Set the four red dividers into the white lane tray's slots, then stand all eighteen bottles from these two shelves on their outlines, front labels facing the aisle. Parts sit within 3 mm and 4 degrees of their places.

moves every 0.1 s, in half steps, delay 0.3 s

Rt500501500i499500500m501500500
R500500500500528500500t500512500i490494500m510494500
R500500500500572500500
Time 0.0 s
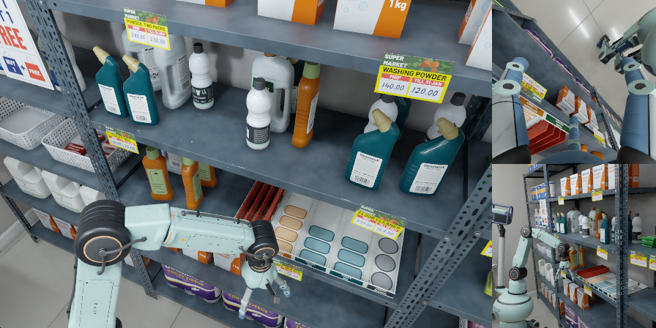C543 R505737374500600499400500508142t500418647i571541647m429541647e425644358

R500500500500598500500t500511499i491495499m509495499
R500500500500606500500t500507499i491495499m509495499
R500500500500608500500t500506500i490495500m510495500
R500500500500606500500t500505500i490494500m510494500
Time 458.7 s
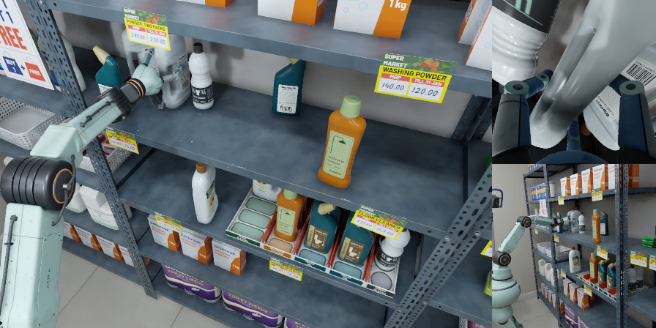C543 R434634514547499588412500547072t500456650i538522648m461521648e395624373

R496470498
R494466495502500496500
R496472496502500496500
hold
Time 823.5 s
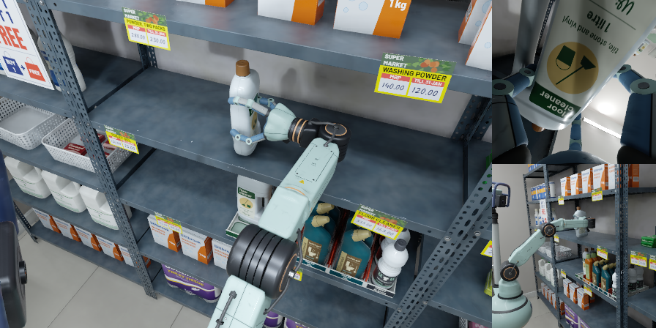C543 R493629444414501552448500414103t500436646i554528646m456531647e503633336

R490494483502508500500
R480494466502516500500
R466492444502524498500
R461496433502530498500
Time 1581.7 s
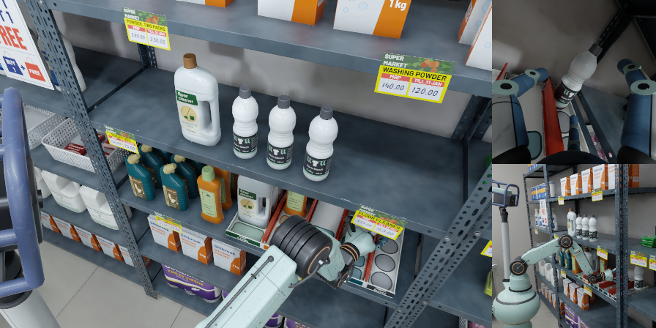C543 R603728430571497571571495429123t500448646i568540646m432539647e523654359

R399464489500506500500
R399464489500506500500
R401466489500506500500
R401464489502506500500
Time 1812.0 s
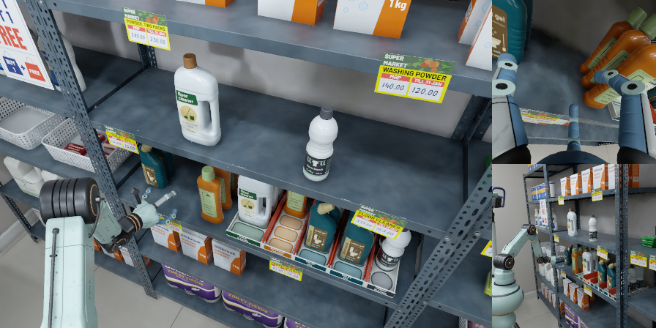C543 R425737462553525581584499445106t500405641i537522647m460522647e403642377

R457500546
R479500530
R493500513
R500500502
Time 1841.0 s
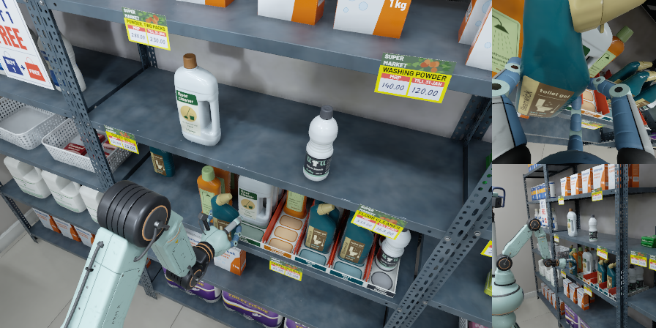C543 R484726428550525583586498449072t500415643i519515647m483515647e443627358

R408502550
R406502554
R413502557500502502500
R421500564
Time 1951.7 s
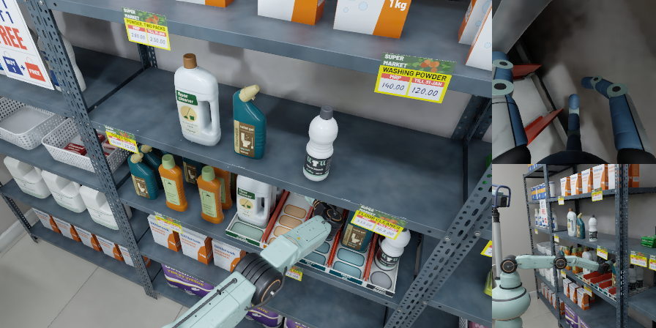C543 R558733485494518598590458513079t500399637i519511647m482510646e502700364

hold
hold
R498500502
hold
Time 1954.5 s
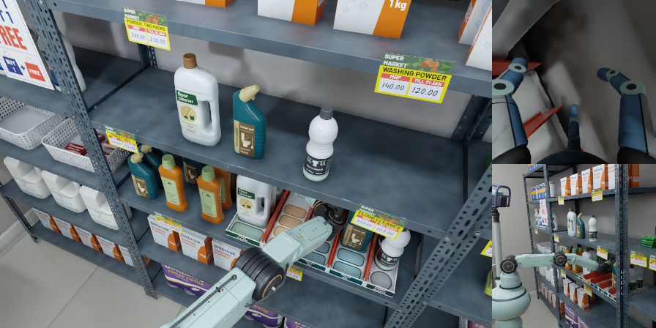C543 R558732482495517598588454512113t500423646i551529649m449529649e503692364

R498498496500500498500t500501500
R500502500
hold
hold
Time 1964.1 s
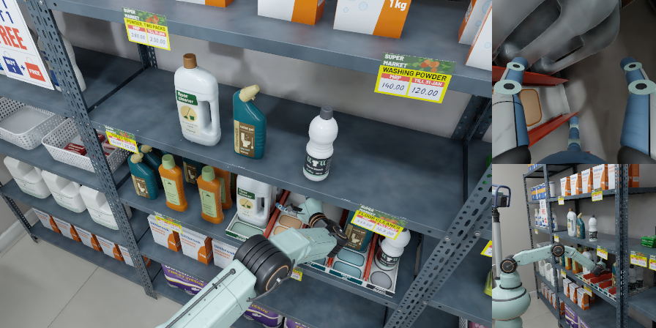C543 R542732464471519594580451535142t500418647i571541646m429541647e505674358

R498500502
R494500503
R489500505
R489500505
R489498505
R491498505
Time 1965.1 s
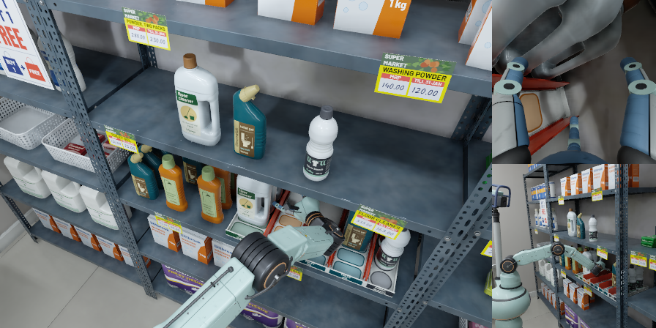C543 R539731466470518594580451535142t500418647i571541646m429541647e503672359

R496502502
R496500502
R498500504
R498500504
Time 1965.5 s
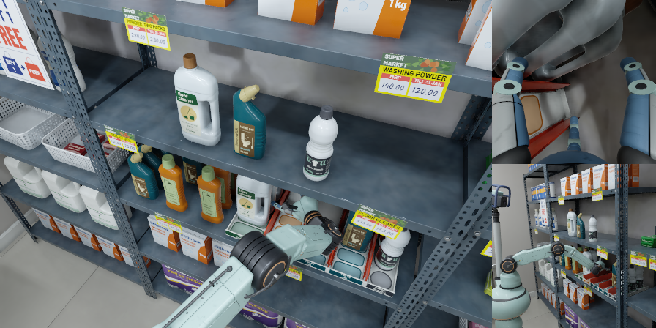C543 R538731466470518594580451535142t500418647i571541646m429541647e503672360

R496500502
R496500502
R496500502
R496500502
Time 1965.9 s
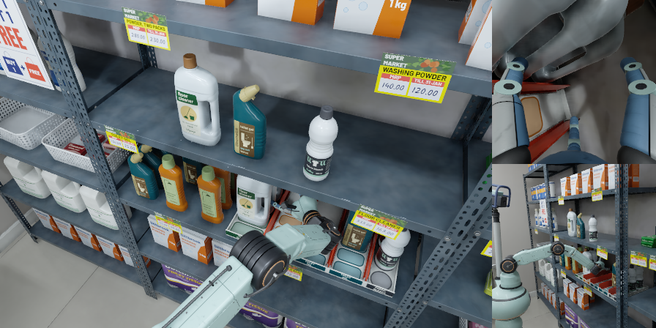C543 R537732467471519594580451535142t500418647i571541646m429541647e502672360

R496500504
R496500504
R496500502
R496500502
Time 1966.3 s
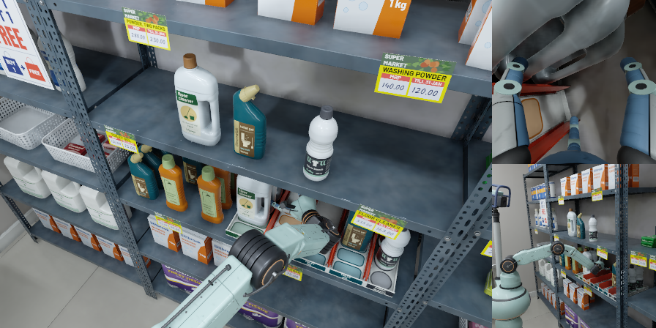C543 R537731467471518594580451535142t500418647i571541646m429541647e502671360

hold
hold
hold
hold
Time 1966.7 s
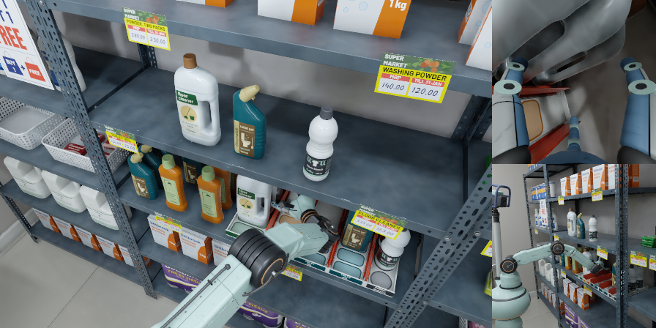C543 R536731468470518594580451535142t500418647i571541646m429541647e502671361

R500500502
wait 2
R502500502t500501500
hold
Rt500501500
R500500504t500501500
R502500504
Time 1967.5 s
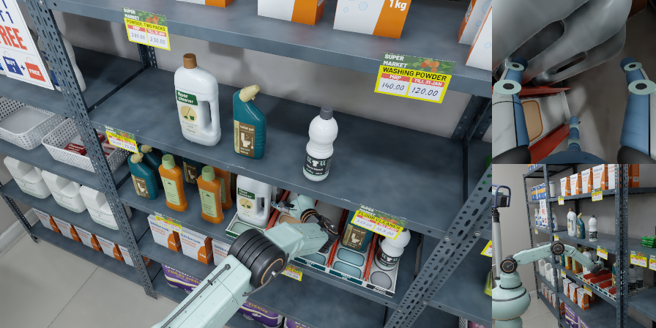C543 R536731468470519594580451535142t500417646i571541646m429541647e502671361

Rt500501500
hold
R500500502
R502500502
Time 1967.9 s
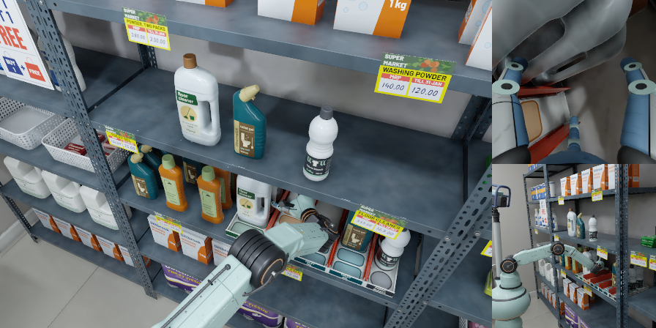C543 R536732468470519594580451535142t500418646i571541646m429541647e502672361

R502500502
hold
R500500502t500501501
hold
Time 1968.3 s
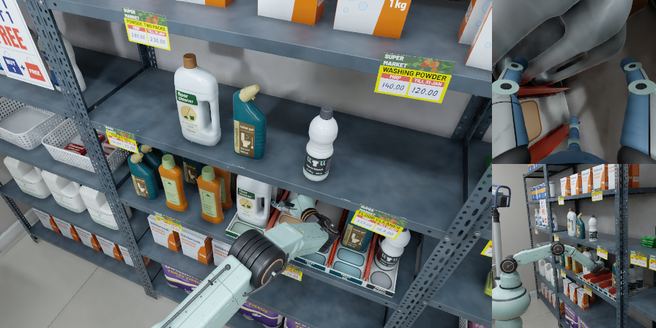C543 R536732469470519594580451535142t500418646i571541646m429541647e502672361

hold
hold
R502500502
hold
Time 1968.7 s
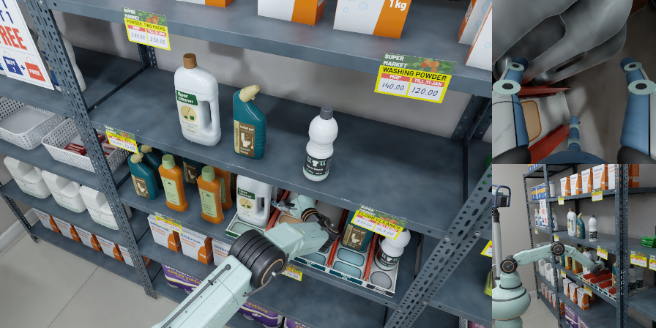C543 R536732469470519594580451535142t500418647i571541646m429541647e502672361

R502500502
hold
R502500502
hold
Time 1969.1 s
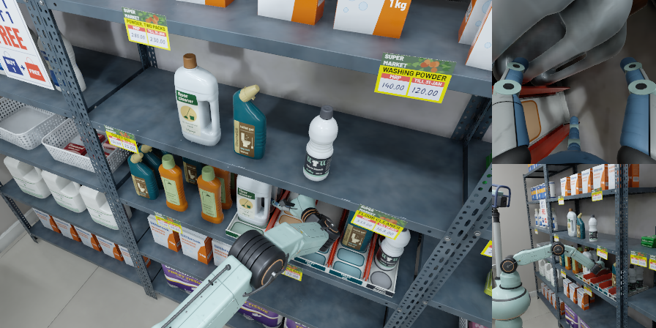C543 R536732469470519594580451535142t500419647i571541646m429541647e502673361

R502500502t500499500
hold
R500500502
hold
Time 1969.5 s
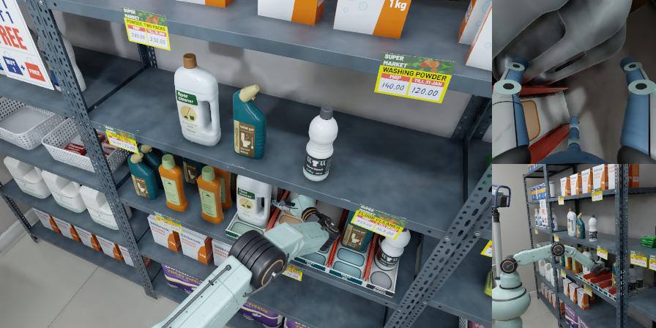C543 R537731470470519594580451535142t500418647i571541646m429541647e502673361

Rt500501500
R498500498
R498500496
R500500496
R504500496
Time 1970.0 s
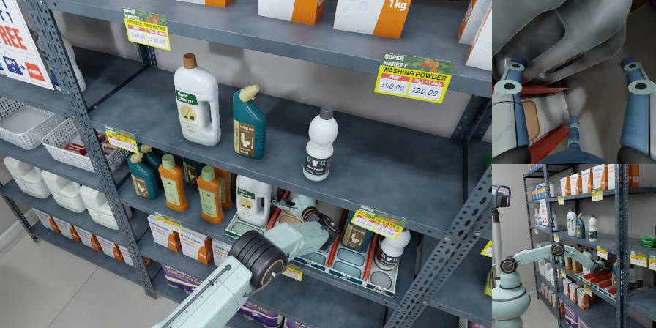C543 R537731470470519594580451535142t500418647i571541646m429541647e502674361

R511500495
R515500492
R517500490
R524500486
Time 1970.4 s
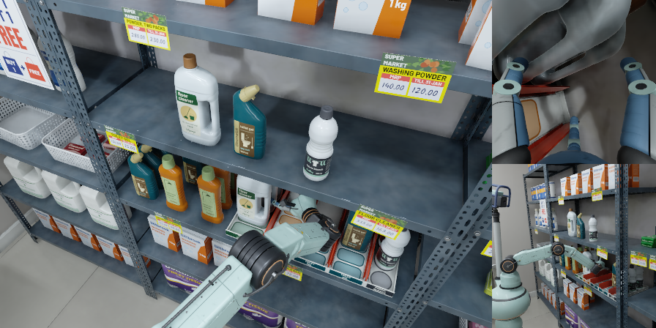C543 R537731469471519594580451535142t500418647i571541646m429541647e502673361

R526500485
R517502490
R504500496
hold
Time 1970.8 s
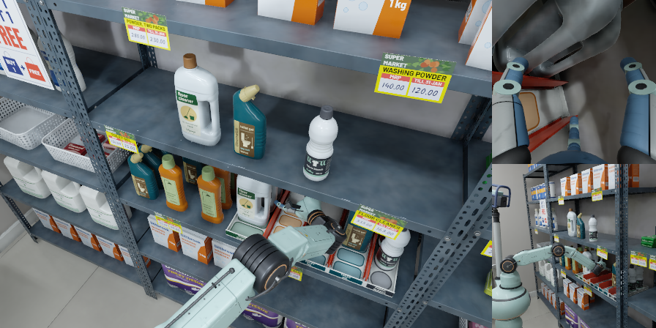C543 R541731467470519594580451535142t500418647i571541646m429541647e504675360

hold
hold
hold
hold
R498496484500506502500
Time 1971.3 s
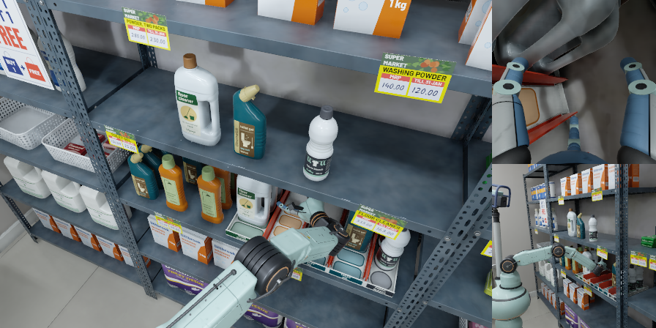C543 R543732465471519594580451535142t500418647i571541646m429541647e505675359

R494494461499512508500
R488490440499520512500
R484488426498526514500
R478486421500528516500
R472488425500528518500
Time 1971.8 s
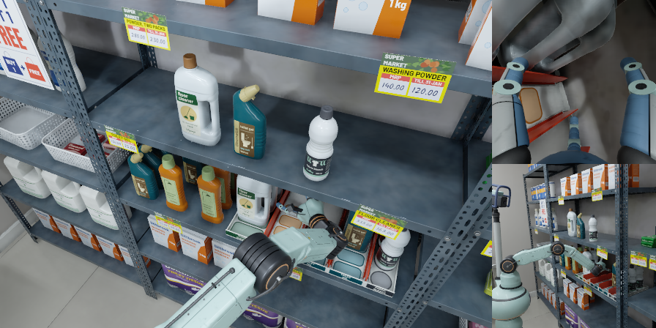C543 R543731461474518595583453531142t500418647i571541646m429541647e504669357

R467492430500528520500
R463494436500528520500
R461494437502528520500
R458494441504528521500
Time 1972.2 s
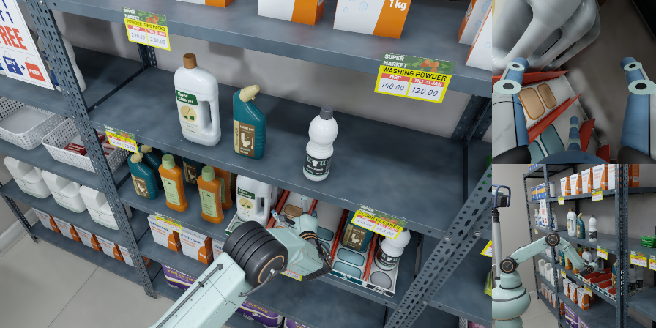C543 R538728445493516599592464512142t500418647i571541646m429541647e500650351

R453496453504530519500
R448500464504530519500
R438502479504530517500
R432506493505532513500
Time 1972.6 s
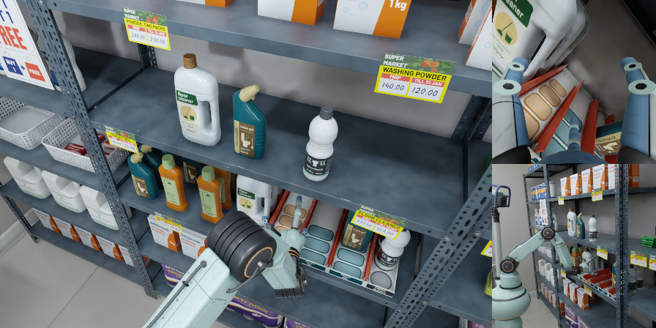C543 R530726431512514598597479491142t500418647i571541646m429541647e493639348

R428508500505534513500
R427508504505534511500
R432510517505532509500
R436514531505532507500
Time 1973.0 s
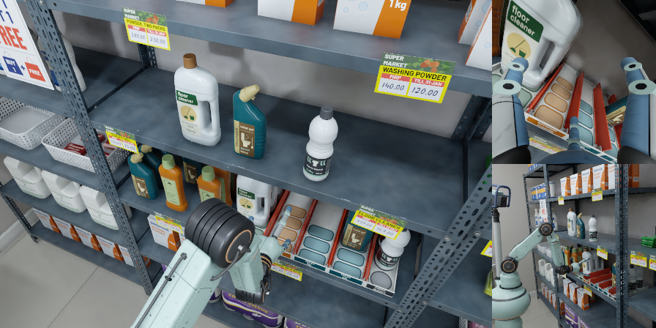C543 R517727425533514593594492468142t500418647i571541646m429541647e482634353

R440518548504532502500
R449522561500530500500
R467518561500524500500
R486510555500516500500
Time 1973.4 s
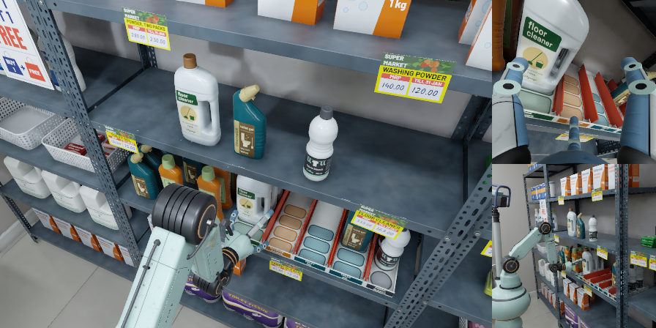C543 R503729429554514583584500445142t500418647i571541646m429541647e464635365

R503504547
R514502540500502502500
R518500534
R517500530
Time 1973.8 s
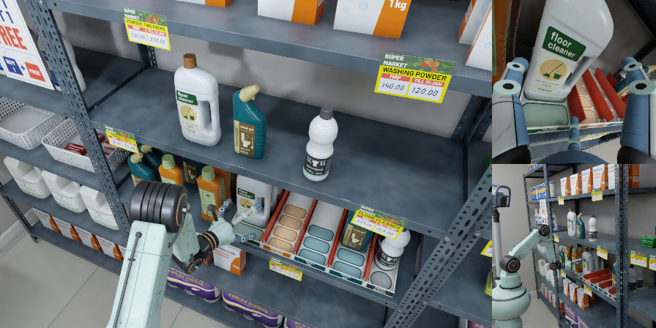C543 R495733442568513572573500431142t500418647i571541646m429541647e450641373

R508500517
hold
hold
R500500500
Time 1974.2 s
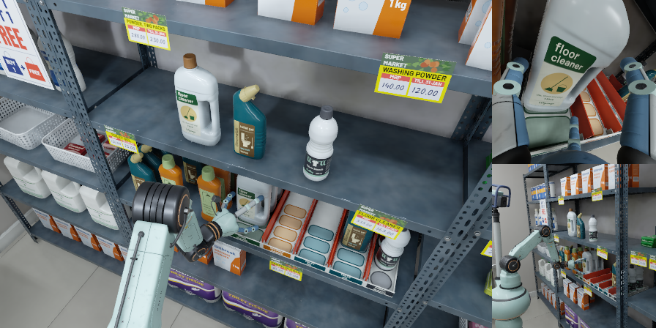C543 R499733450569514571572501430142t500418647i571541646m429541647e451644375

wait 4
R502500500
R504500498
R504500498
hold
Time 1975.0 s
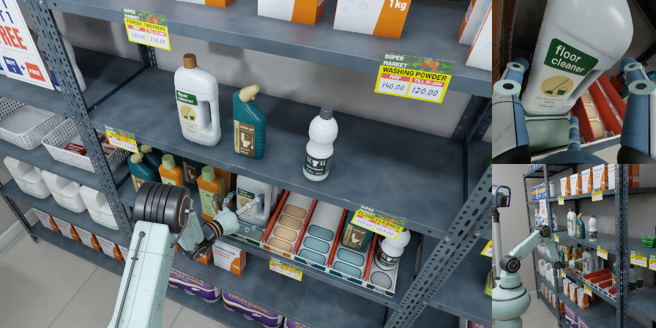C543 R499733450569514571572501431142t500418647i571541646m429541647e452644375

R502500500
hold
R502500498
hold
R502500500
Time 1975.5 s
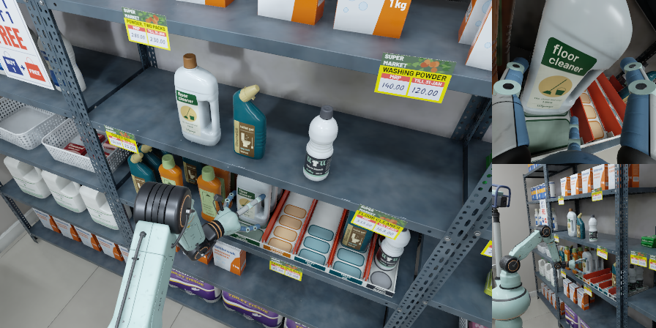C543 R500733450569514571572501431142t500418647i571541646m429541647e452644374

R502500500
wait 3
R502500500
hold
R502500498
hold
R502500500
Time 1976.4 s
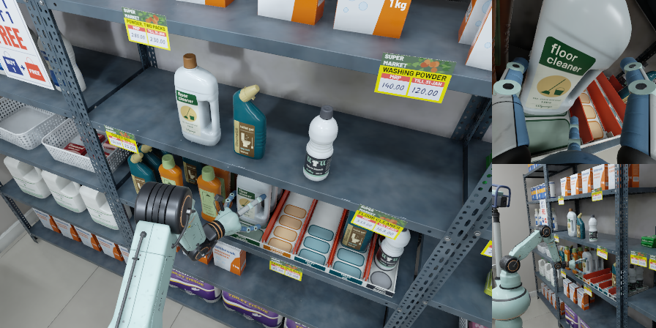C543 R500733450569514571572501431142t500418647i571541646m429541647e453644374

R502500500
hold
R502500498
hold
R500500500
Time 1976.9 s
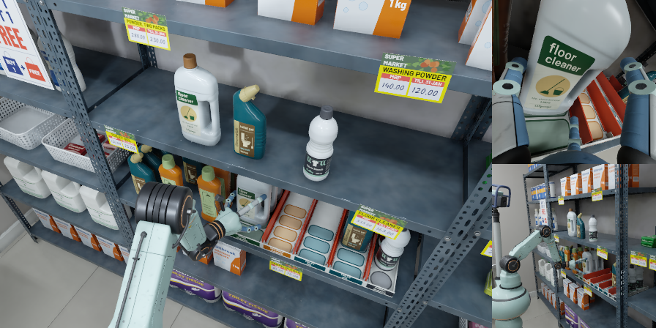C543 R501733450568514572572501431142t500417646i571541646m429541647e453644374

R496500502t500502501
R494500501
R496500502
R498500502
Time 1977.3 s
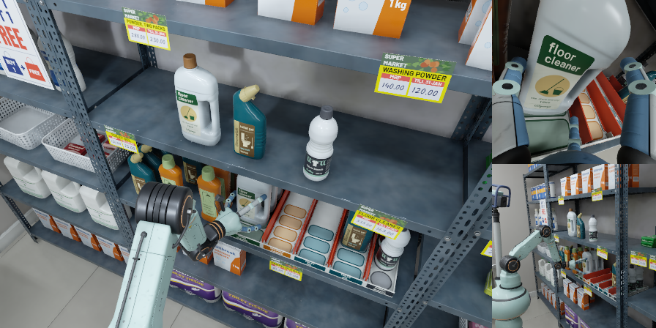C543 R501733450569514572572501431142t500417646i571541646m429541647e453644374

hold
R498500500t500499500
hold
hold
hold
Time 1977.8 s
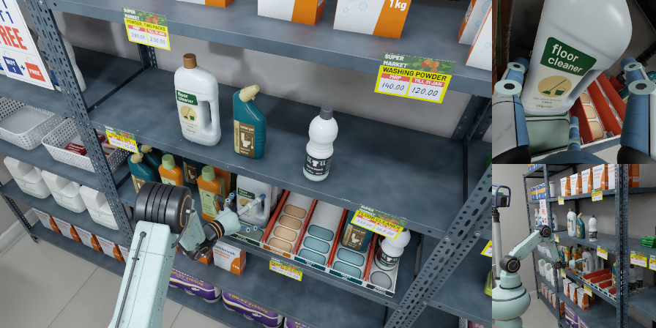C543 R500733450569514571572501431142t500418647i571541646m429541647e452644374

hold
R502500500
R504500498
R504500498
R504500498
R504500498
hold
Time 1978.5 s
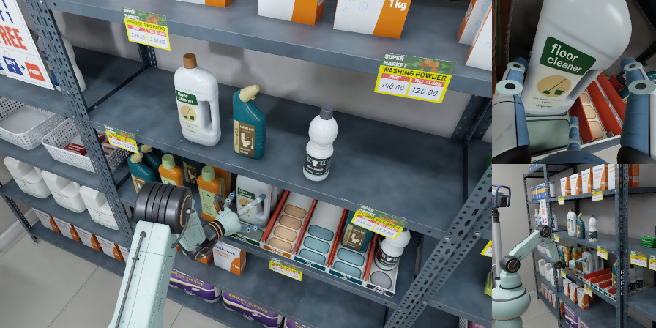C543 R500733450569514571572501431142t500418647i571541646m429541647e452644374

Rt500501500
R502500500t500502500
R504500500
R504500498
hold
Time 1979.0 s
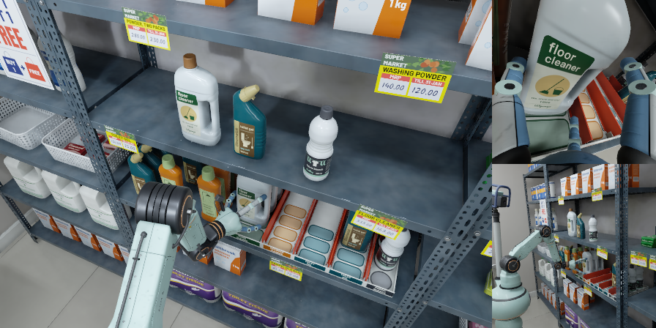C543 R501733450568514572572501431142t500417646i571541646m429541647e453644374

Rt500504501
R502500498
hold
Rt500505502
Rt500506502
R500500500
Rt500507503
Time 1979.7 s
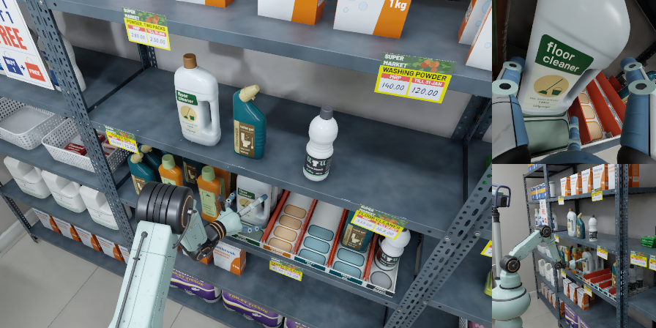C543 R501733450568514572572501431142t500416645i571541646m429541647e453644374

hold
hold
hold
hold
